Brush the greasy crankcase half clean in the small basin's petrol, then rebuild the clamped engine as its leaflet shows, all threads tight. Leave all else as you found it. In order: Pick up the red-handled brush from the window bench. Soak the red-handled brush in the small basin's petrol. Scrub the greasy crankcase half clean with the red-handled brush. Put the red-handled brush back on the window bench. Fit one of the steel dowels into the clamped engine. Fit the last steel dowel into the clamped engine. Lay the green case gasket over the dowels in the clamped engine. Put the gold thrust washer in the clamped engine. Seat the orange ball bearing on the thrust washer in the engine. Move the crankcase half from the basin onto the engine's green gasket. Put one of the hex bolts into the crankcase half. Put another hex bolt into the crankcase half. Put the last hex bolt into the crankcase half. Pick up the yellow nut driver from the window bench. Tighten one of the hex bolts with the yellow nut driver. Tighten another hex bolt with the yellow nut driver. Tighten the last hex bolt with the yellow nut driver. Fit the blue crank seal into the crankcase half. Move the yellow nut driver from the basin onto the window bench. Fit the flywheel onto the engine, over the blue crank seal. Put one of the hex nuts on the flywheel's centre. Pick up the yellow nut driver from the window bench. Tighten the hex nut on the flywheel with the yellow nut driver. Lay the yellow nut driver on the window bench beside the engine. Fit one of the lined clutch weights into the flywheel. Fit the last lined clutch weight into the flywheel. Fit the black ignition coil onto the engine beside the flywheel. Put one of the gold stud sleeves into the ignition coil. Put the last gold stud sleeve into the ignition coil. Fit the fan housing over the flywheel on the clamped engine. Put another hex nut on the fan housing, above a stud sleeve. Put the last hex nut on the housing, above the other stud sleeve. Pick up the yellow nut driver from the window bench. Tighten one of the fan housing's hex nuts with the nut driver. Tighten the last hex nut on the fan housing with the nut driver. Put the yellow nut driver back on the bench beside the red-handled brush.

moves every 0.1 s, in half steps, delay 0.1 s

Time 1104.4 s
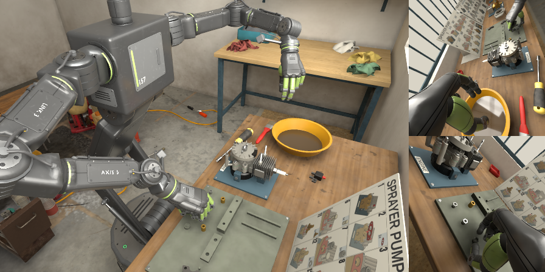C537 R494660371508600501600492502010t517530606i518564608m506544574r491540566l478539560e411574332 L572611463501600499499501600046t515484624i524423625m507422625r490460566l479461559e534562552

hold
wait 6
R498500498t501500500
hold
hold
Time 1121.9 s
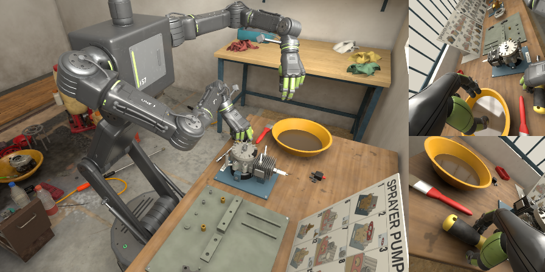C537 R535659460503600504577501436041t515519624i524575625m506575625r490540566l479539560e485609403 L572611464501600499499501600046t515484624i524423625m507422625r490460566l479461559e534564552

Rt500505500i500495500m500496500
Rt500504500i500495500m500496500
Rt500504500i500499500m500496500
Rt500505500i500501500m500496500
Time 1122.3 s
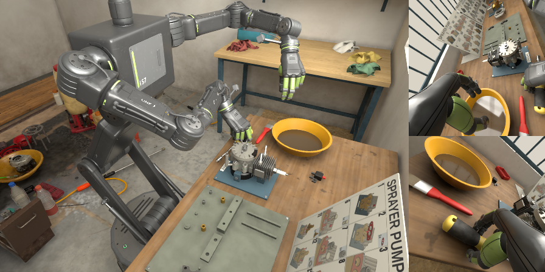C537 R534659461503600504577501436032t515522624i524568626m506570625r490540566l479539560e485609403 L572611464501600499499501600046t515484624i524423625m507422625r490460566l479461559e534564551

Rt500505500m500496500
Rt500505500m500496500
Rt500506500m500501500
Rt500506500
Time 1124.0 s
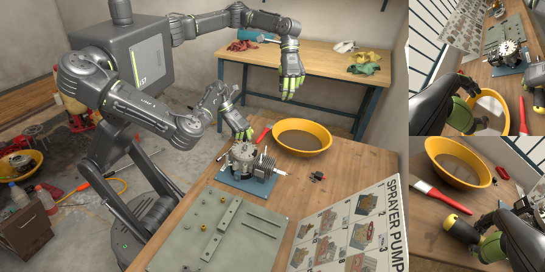C537 R534659461502600504577501436019t515533624i524568625m507567625r490540560l479540555e485609403 L572611464501600499499501600046t515484624i524423625m507422625r490460566l479461559e534564551

R498470498
R498460500t502521492i498488497m499489496r499501498l500501498
R498464500t502522491m499488495l500501498
R498480500t503525490i498486497m499487495r500501499
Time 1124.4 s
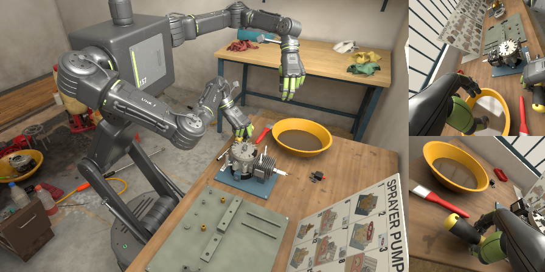C537 R535654460503600504577501436019t515534624i524568625m507567625r490541558l478541553e486607402 L572611464501600499499501600046t515484624i524423625m507422625r490460566l479461559e534564551

Ri499486496r500502499
hold
hold
R496468496511496493500
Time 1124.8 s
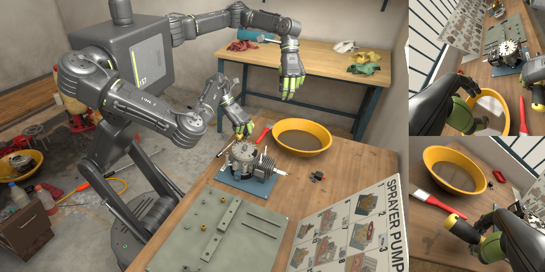C537 R535652460503600504577501436019t515533624i524568625m506567625r490542556l478542551e486606402 L572611464501600499499501600046t515484624i524423625m507422625r490460566l479461559e534564552

R495438493520494484500
R495422489524492480500e504470442
R495418489528492481500e507452436
R495416489528492479500e505446434
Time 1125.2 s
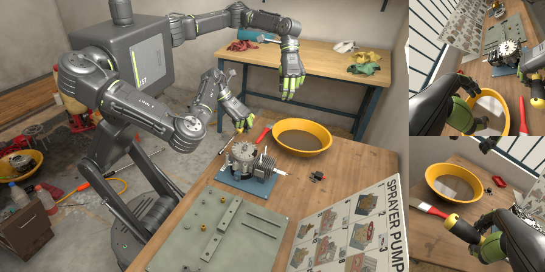C537 R535641460512598517579501439019t515533624i524568625m506567625r490543556l478542551e486603393 L572611464501600499499501600046t515484624i524423625m507422625r490460566l479461559e534564552

R495416487530492479500e494460437
R493418485530492481500e484478440
R494416483530490483500e478488443
R496418481530490483500e473496447
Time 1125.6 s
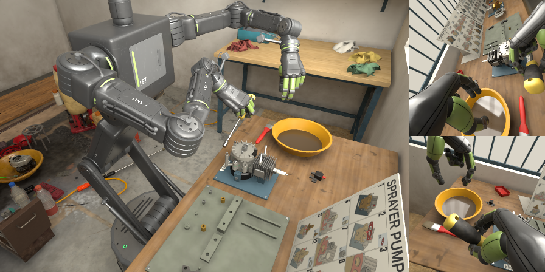C537 R534622458525588540583501444019t515533624i524568625m506567625r490543556l478542551e485595379 L572611464501600499499501600046t515484624i524423625m507422625r490460566l479461559e534564552

R496420478530492481500e469496447
R495422473532492483500e461506446
R495424469532492483500e455520451
R494430461532492483500
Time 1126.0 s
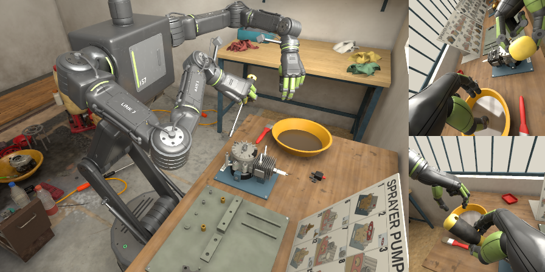C537 R534604454533573561587502451019t515533624i524568625m506567625r490543556l478542551e478595367 L572610464501600499499501600046t515484624i524423625m507422625r490460566l479461559e534564552

R495434451532490483500
R494448441532490485500
R491462429532492485500
R490478421534492485500
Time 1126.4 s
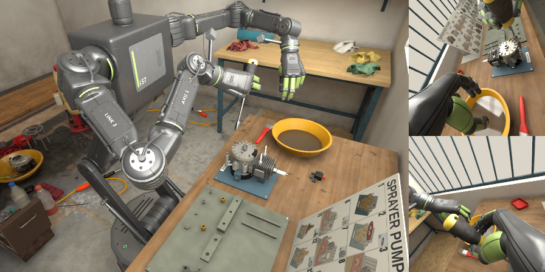C537 R534589444536551578590502457019t515533624i524568625m506567625r490543556l478542551e464599354 L572611464501600499499501600046t515484624i524423625m507422625r490460566l479461559e534564552

R492494417533490487500e389514446
R492502417533490487500i498486496m499486494e392502453
R492508421533490487500e403492462
R494524441529492491500e430492477
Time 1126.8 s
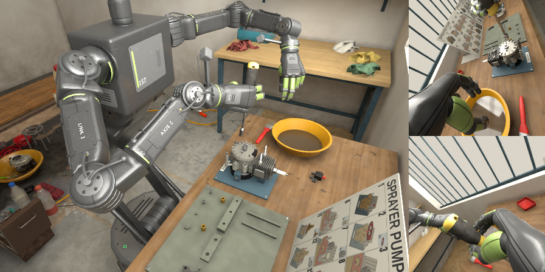C537 R532586426534527590593503464019t515533624i524568625m506567625r490543556l478542551e440602343 L572611464501600499499501600046t515484624i524423625m507422625r490460566l479461559e534564552

R496536463521496492500e455494487
R496526483511498495500e479496494
hold
R498498502
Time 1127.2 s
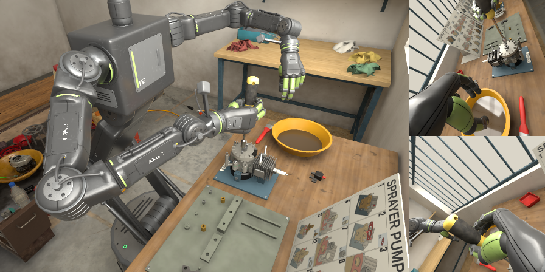C537 R531591416532510594595502468019t515533624i524568625m506566625r490543556l478542551e429600339 L572611463501600499499501600046t515484624i524423625m507422625r490460566l479461559e534564552

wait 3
Lt500501500i500499501
Lt500507501i499492502m500496501r500501505l500501501
Lt500517501i498484501m499486501r499498527l502503513
Lt500523499i498477498m498477500r497473550l499491538
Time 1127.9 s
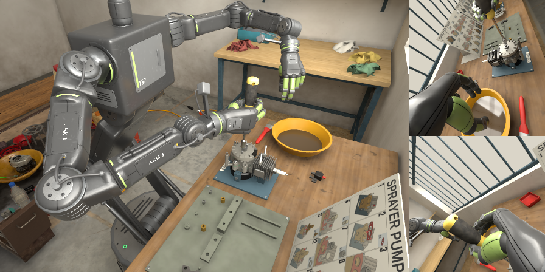C537 R532592416532510594595503468019t515533624i524568625m506566625r490543556l478542551e429600339 L572611464501600499499501600050t515486625i524419626m507421626r490460567l479461560e534564552

Lt500520498i498484498m498477499r496440547l495458546
Lt500512498i499490498r499443525l491439528
Li499495499m499494499r501468505l495451504
Lr501485498l499475493
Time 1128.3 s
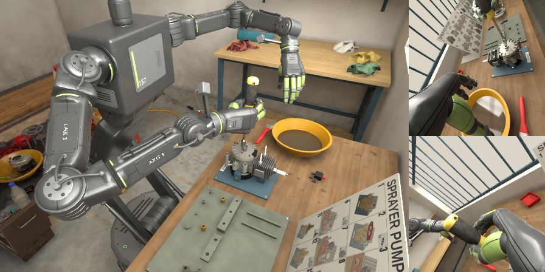C537 R532592416531510594595503468019t515533624i524568625m506566625r490543556l478542551e429600339 L572611464501600499499501600096t515511623i521397625m505395626r487409624l474422610e534564552

Lr500492498l500489495
L489488491t500489501i500512501m500512500r500507498l500507503
L475468473l500508504
L462450456t500486500i500513500m500512500r500511500l500511504
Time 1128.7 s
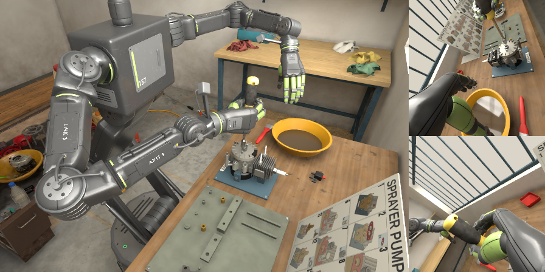C537 R532592416531510594595503468019t515533624i524568625m506566625r490543556l478542551e429600339 L571610463501600499499501600096t515509624i521398625m504397625r488398622l472400605e534563551

L452438443t500488500i500512500m500512500r500512500e515468469
L446432438t500496500i500503500m500502500r500507500l500503501e516464465
L446430438t500487500i500508500m500505500r500506500l500503500e516462459
L446430440t500496500i500502500m500501500e515460455
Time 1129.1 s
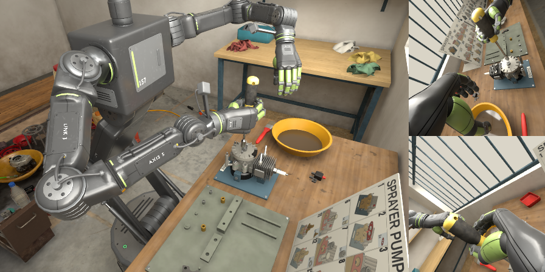C537 R532591416531510594595502468019t515533624i524568625m506566625r490543556l478542551e429600339 L562597451501600499499501600066t515493624i521413625m504412625r488414621l472411609e537557546

L446430440t500487499i500507500m500505500l500502500e513458451
Rt503524491i498486496 L446432440t500502500i501500500e511458447
L446430438i500499500m500503500e510456443
L448430438i500498500e506456440
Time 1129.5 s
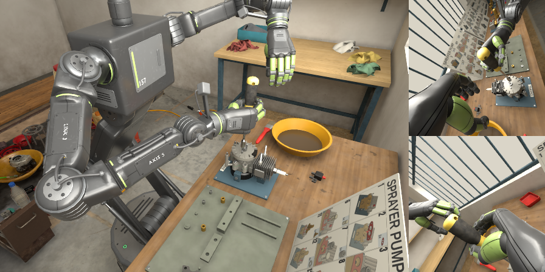C537 R532592416531510594595503468019t515533624i524568625m506566625r490543556l478542551e429600339 L550582438501600499499501600052t515484624i521419625m504415625r488416622l472414609e539548536

L448430440e500452438
L446432440t500501500e495448435
L446432440500500500500
L453458447
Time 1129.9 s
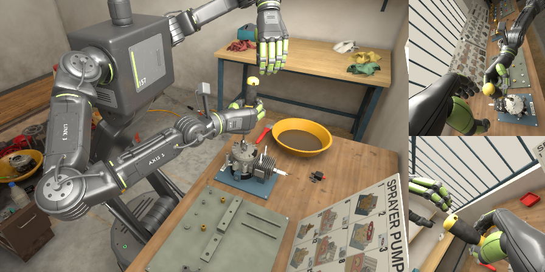C537 R532592416531510594595503468019t515533624i523568625m506566625r490543556l478542551e429600339 L539567424501600499499501600057t515489624i521417625m504417625r488416622l472414609e539537522

L464502462
L480536478
L492556495
L498558504
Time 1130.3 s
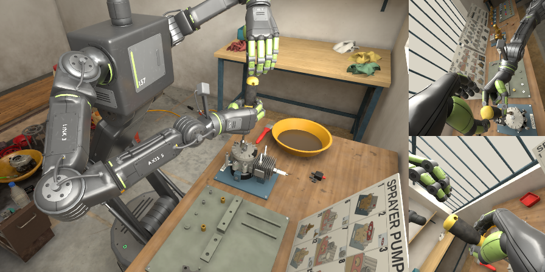C537 R531592416531510594595503468019t515533624i523568625m506566625r490543556l478542551e429600339 L531566414501600500499500600058t515489624i521417625m504417625r488416622l472414609e539533513

L500550504e508518505
L498534502
hold
hold
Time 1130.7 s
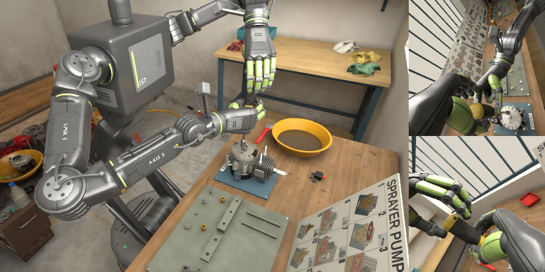C537 R532592416531510594595503468019t515533624i523568625m506566625r490543556l478542551e429600339 L531577414501600499499501600058t515489624i521417625m504417625r488416622l472414609e541537514

hold
hold
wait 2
L499498506
hold
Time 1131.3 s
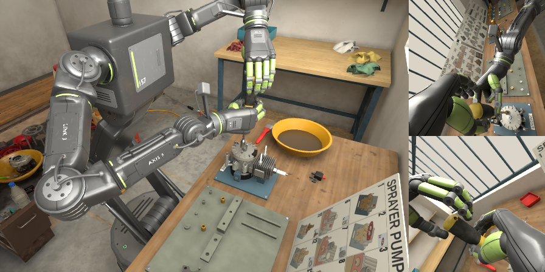C537 R531592416531510594595503468019t515533624i523568625m506566625r490543556l478542551e429600339 L531577414501600499499501600058t515489624i521417625m504417625r488416622l472414609e541538514

hold
hold
R498494500504500496500
R498492500509500495500
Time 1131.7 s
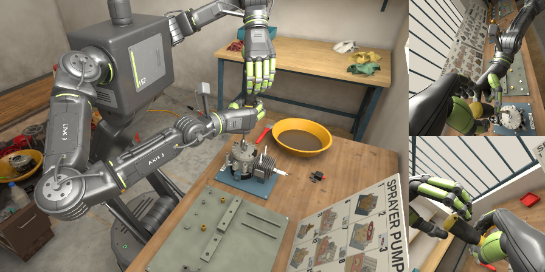C537 R531591416531509594595502468019t515533624i523568625m506566625r490543556l478542551e429600339 L531577415501600499499501600058t515489624i521417625m504417625r488416622l472414609e541538514

R498496500509500493500 L498496502
R498496500507500493500
R498498500507500495500 L498496502
R498498500504500496500
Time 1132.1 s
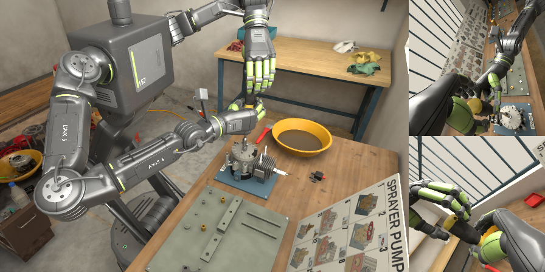C537 R531590415532502595595500468019t515533624i523568625m506566625r490543556l478542551e428601339 L531577415501600499499501600058t515489624i521417625m504417625r488416622l472414609e541538514

R498498502502500498500
hold
hold
hold
hold
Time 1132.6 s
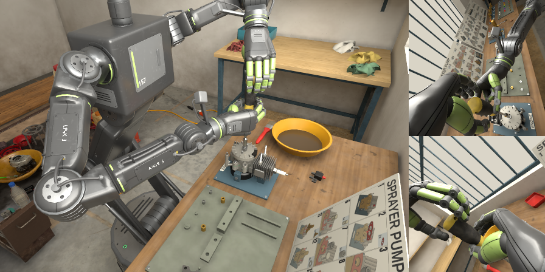C537 R531591415532500595595499468019t515533624i523568625m506566625r490543556l478542551e428601340 L531577415501600499499501600058t515489624i521417625m504417625r488416622l472414609e541538514

hold
R499496506
hold
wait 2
R498500502500504500500 L500500504
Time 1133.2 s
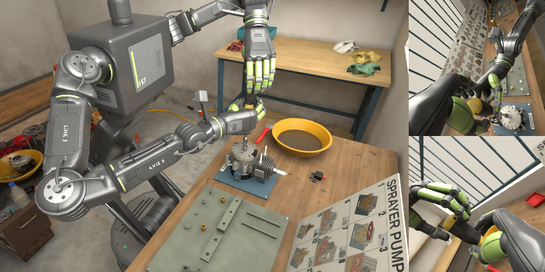C537 R532590415532500595595499468019t515533624i523568625m506566625r490543556l478542551e428602340 L531577415501600499499501600058t515489624i521417625m504417625r488416622l472414609e541538514

R498502502500506500500 L500502504
R498502502500506500500 L500502504
R500500500500504498500 L498502504
hold
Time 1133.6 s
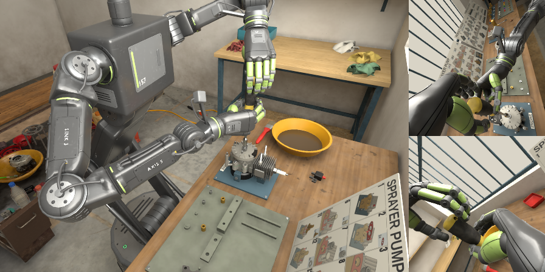C537 R532591415535500594594499465019t515533624i523568625m506566625r490543556l478542551e427607343 L531577415501600499499501600058t515489624i521417625m504417625r488416622l472414609e541538515

R498498502500502500500
R498498502 L500498502
hold
hold
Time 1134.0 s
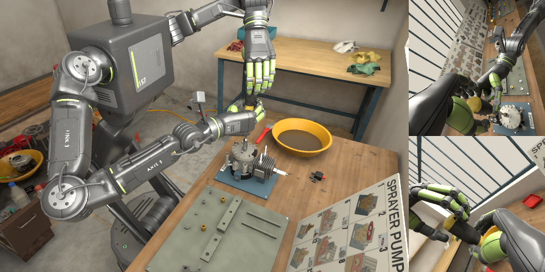C537 R532591415536499593593499464019t515533624i523568625m506566625r490543556l478542551e426609344 L531578415501600499499501600058t515489624i521417625m504417625r488416622l472414609e541538515

hold
R498500502
Rt502524491 L498500502
R498502504 L498502502
R498502504 L498504502
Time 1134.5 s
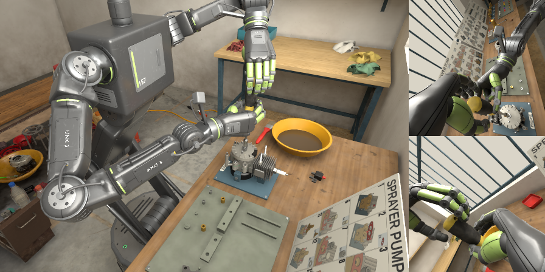C537 R532592415536499593593499464019t515533624i523568625m506566625r490543556l478542551e426609344 L531578415501600499499501600058t515489624i521417625m504417625r488416622l472414609e541538515

R498504502
R498506502 L500502502
R498506502 L500504502
R500508502 L498504502
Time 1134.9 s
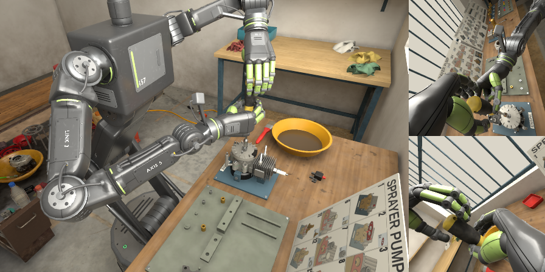C537 R531592415536499593593498464019t515533624i524568625m506566625r490543556l478542551e426610344 L531579415501600499499501600058t515489624i521417625m504417625r488416622l472414609e541539515

hold
R498508502
R498508502
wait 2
R500504502
R500500502
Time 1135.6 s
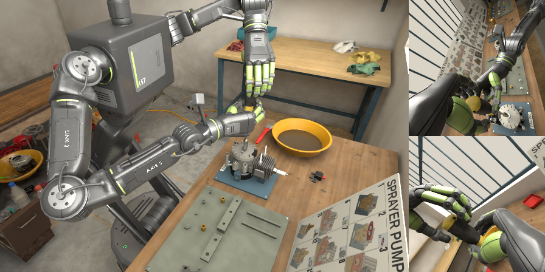C537 R531592415536499593593498464019t515533624i524568625m506566625r490543556l478542551e426610344 L531580415501600499499501600058t515489624i521417625m504417625r488416622l472414609e541539515

R498496502
R496496502
R496496502 L498498502
hold
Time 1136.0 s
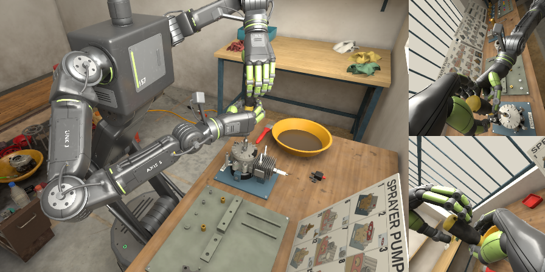C537 R531592415536499593593499464019t514533624i524568625m506566625r490543556l478542551e426609344 L531580415501600499499501600058t515489624i521417625m504417625r488416622l472414609e541539515

hold
R498496504
hold
R498496504
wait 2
R498498502
R496500502
R498502502
